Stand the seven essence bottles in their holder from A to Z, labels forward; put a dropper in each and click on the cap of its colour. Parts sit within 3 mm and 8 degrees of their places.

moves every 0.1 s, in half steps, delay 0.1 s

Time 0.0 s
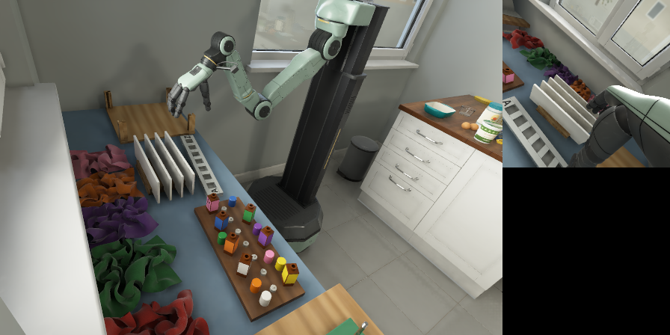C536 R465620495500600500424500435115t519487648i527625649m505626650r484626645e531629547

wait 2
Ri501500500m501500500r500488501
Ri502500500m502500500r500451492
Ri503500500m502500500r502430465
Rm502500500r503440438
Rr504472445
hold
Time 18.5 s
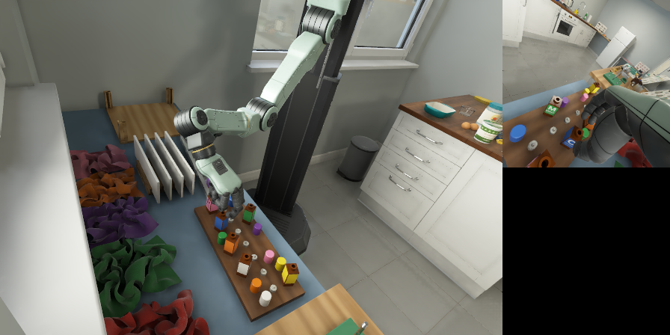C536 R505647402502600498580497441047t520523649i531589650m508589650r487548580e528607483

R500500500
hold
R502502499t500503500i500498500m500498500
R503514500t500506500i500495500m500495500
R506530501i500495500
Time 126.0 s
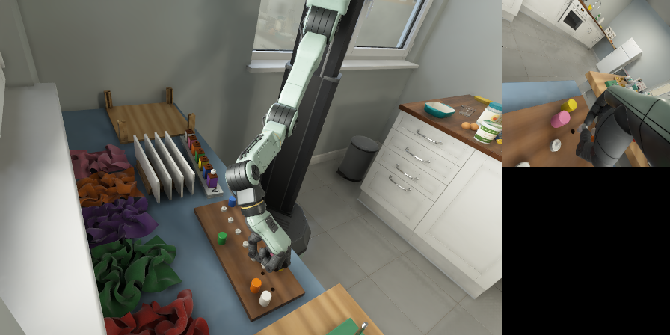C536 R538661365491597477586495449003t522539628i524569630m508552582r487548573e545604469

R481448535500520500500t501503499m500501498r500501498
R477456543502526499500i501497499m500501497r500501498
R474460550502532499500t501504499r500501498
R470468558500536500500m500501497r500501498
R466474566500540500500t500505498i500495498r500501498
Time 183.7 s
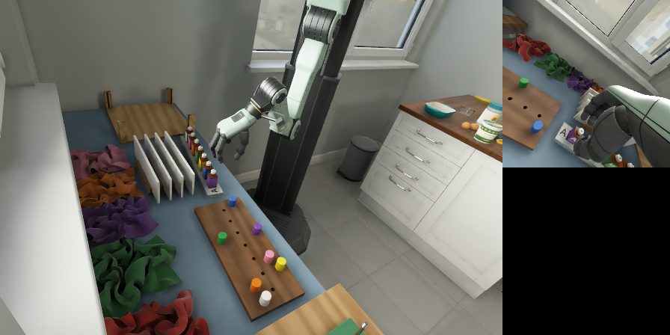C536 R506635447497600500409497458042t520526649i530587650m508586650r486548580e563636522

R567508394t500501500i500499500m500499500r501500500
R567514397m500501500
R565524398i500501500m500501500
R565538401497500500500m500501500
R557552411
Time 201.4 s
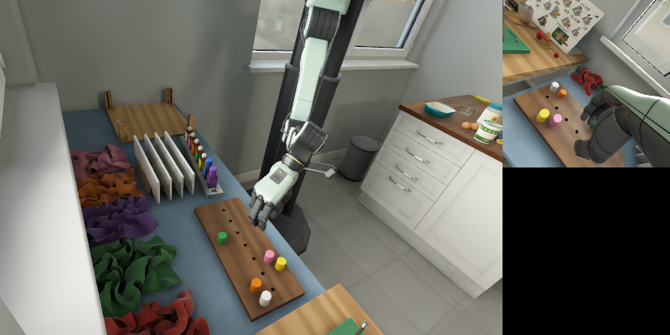C536 R540646389498600499430498428040t519526648i530585650m508586649r486549580e567625492

R552546424497488500500
R529548455
R510544483497498500500
R500528497
hold
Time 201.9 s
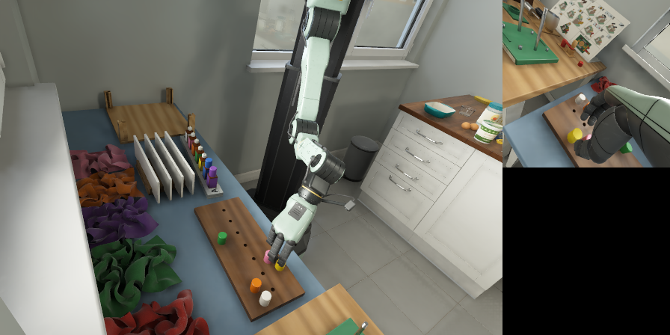C536 R551657372498600499436498423040t519526648i530585650m508586649r486549580e571620483

hold
hold
R500510500i500498500m500499500
R500520500500498500500t500504500i500495500m500496500
R500526500
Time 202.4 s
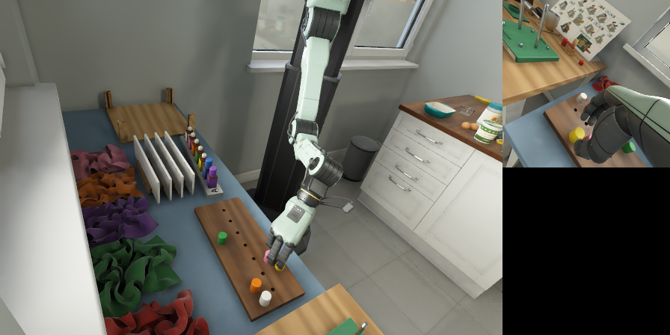C536 R551659372498600498436498423040t519526648i530585650m508586649r486549580e571621484

R497526500497500500500i500495500m500496500
R498520501t500503500i500495500m500496500
R500514500t500503500i500495500m500496500
R500508500t500503500i500495500m500496500
R500504500t500503500i500495500m500496500
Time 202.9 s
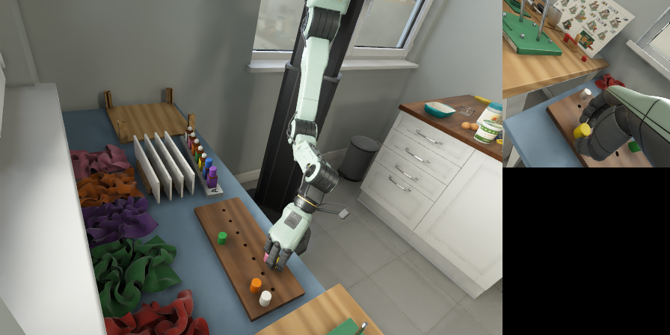C536 R551665372499600498436497423028t519532648i530577650m508579649r486549580e571622485

Rt500503500i500495500m500496500
Rt500504500i500495500m500496500
Rt500499500i500499500m500496500
Rm500496500
Rt500502500i500498499m499500500
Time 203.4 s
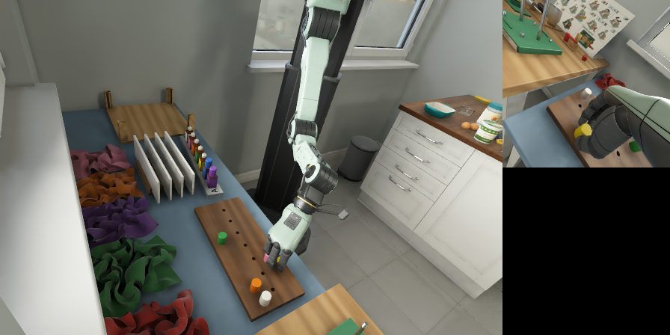C536 R551665372499600497436497423020t519534649i531572651m508573650r486549580e571622485

Rt501510498i499494498m500498499r500500498
R500496500t501516497i499492498m500496498r500500496
R500480500
R498456504t502514497i499492498m499494498r500500496
R489432515500502500500t502514496i498491497r500500497
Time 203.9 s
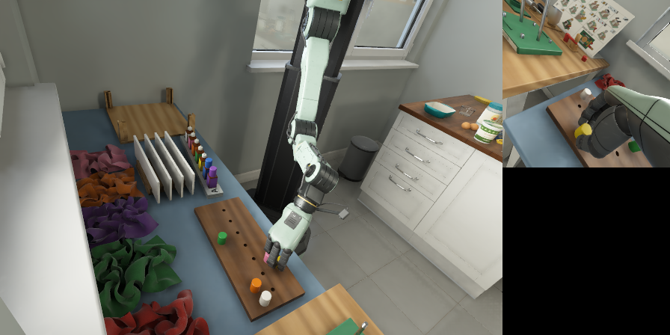C536 R551664372499600497436497423017t519536649i531571650m508573650r486549577e571622485

R477416531501504502500t502515496i498490497m499493497r500500497
R460418555503506500500t503517495m500492496r500501497
R446430577502510499500t503519494i498489496r500501497
R435448592502512499500r500501497
R430464598503512500500r500501497
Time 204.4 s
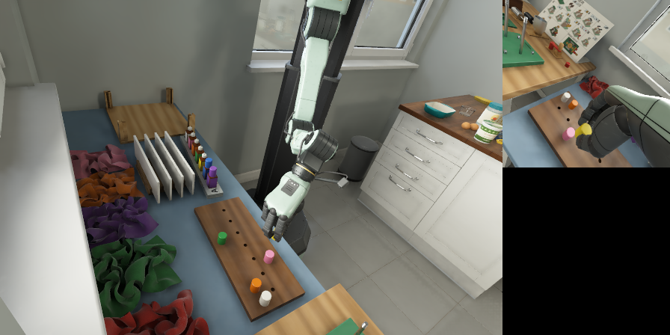C536 R543643384498600497433497426016t519536649i531571650m508572649r486550572e568624489

R428476602503512500500i498489496r500501497
R428486602503514500500
R426494603503514500500
R426500606503514500500
R426502606503514500500
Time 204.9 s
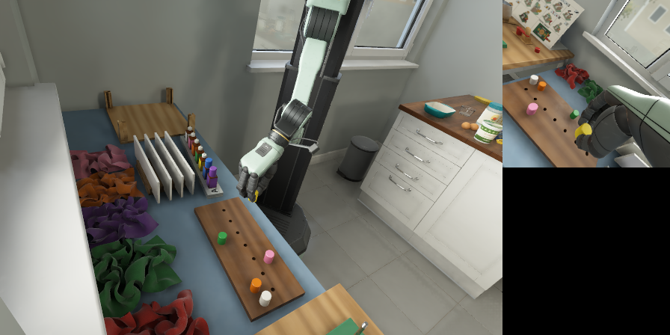C536 R524637412498600497425497434016t519536648i531570650m508572649r486551568e563631504

R427502605503514500500
R426502603503514500500
R426502603503514500500
R427502605503512500500
R427504605501512502500
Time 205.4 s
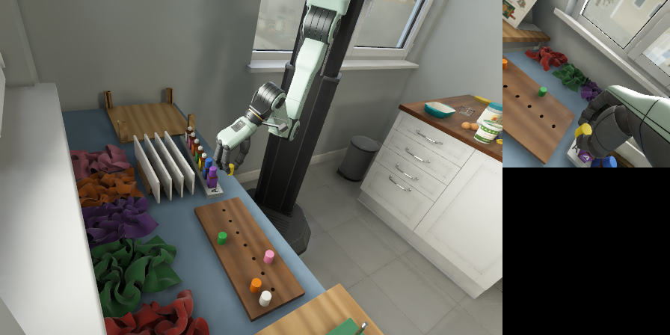C536 R505637441498600498417497444016t519536648i531570650m508572649r486551568e561635520

R427506605501514502500
R428510602503514500500
R435516592503512500500
R446524577501512502500
R467532547
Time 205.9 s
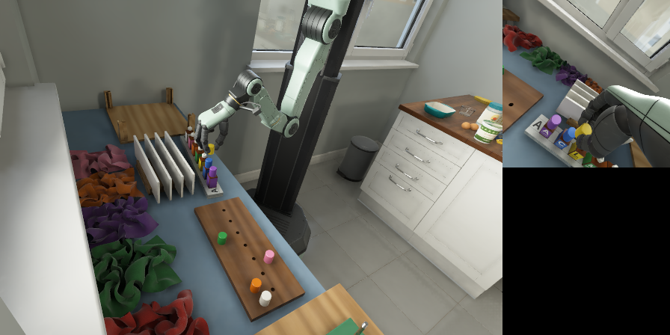C536 R486639468498600498411498454016t519536648i531570650m508572649r486551568e562637531

R488536521
R496526505
R498514501
R499506498
hold
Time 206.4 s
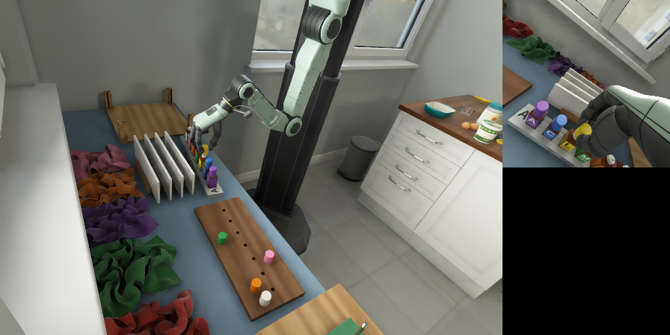C536 R481646475498600498410497457016t519536648i531570650m508572649r486551568e566637535

R500500500
hold
Rt503522493i497487495m500491496r500501500
R501504502497500500500t504528490i497483494m499488495
R501506502493500497500t504529490
R501508502i497483493
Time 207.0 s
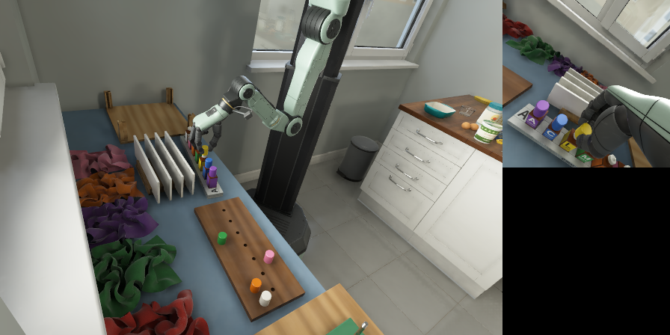C536 R481647475498600497410497457016t519536648i531570650m508572649r486552568e566637536

R500512500
R500512500t504529489
R500512500
R500510500
R500510500
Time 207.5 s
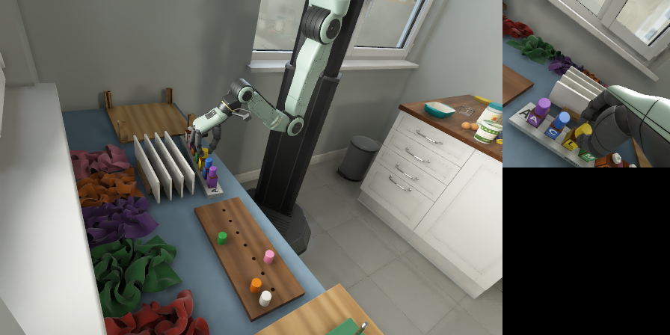C536 R481650475499600496410497457015t519537648i531570650m507572649r486552568e568638537

R500510500
R500512500
R500512500
R501512502
R501516502
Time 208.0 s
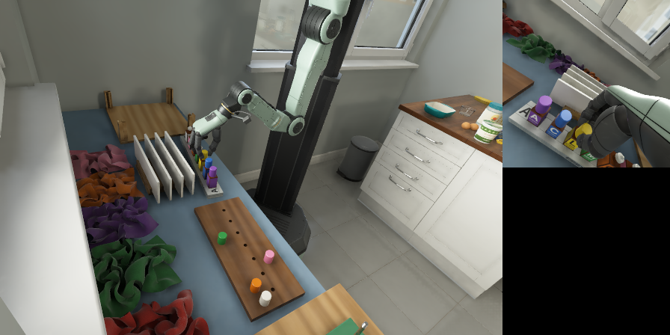C536 R481652475498600495410496457015t519537648i531570650m507572649r486552568e569638538

R500520500
R500524500
R501528502
R500500500500500500500i497485495m500488495
R500498500502500499500
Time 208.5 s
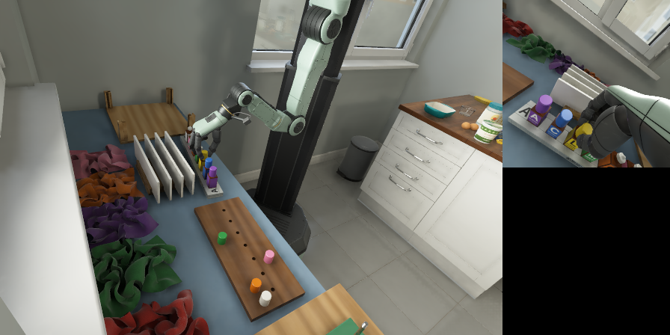C536 R481653475498600495410496457015t519536648i531569650m507571649r486552568e570638539

hold
R501502502
hold
hold
hold
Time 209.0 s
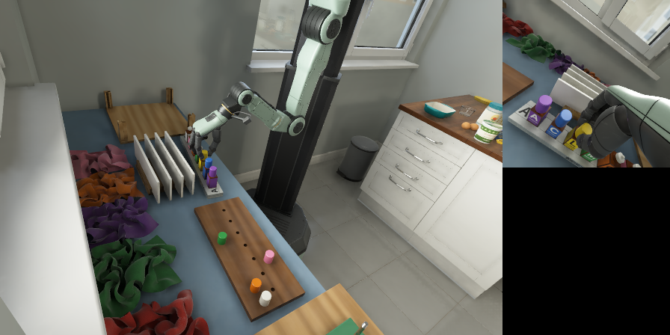C536 R481653475498600495410496457015t519536648i532569650m508571649r486552568e570638538

R501504502t502519494i498490496m500491496
R501504502500500497500t500505499i499498499m500498499
Rt500499500i500501500m500501500
R500502500
Ri500501500m500501500
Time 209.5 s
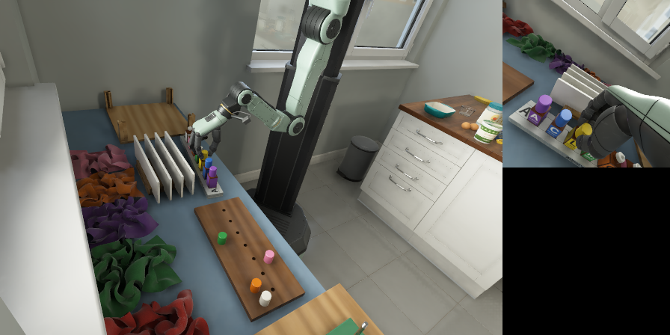C536 R481653475499600495410497457019t519534648i532571650m508573649r486552568e569638538

R500498500t500500499i500501500m500501500
Rt500497500i500504500m500504500
R500496500t500493500i500510499m500509500r500498504
R500492500t500490500i499514499m500512500r500499506
R500488500t501493501i499511500r500499506
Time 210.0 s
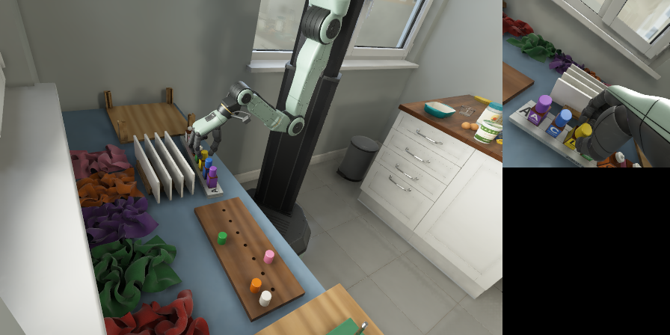C536 R481652475499600496410497457030t519530648i532578650m508579649r486550570e569638538

R502472499t501498500i499505500m500504500r500499506
R504458492t500501500r500499505
R512458458t500502500r500499505
R524468422503500500500
R533478394
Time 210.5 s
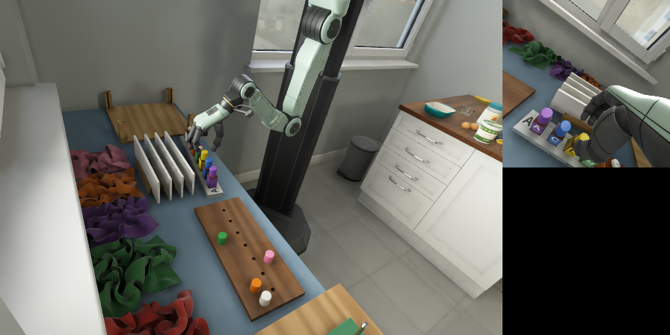C536 R483644469499600495410497457041t519526648i531586650m508586649r486549579e565637534

R538486380
R538492377500500500500
R538496377500500500500
R540498379
R540500379500500500500
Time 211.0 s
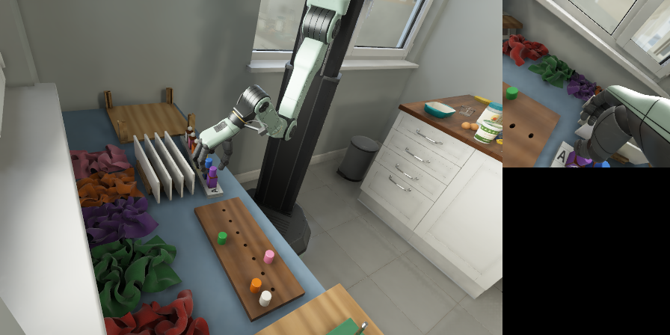C536 R493641436498600498410497457040t519526649i531586650m508586649r486549580e557634517

R538506377500500500500
R538512377
R538520380500500500500
R537530386
R531546405
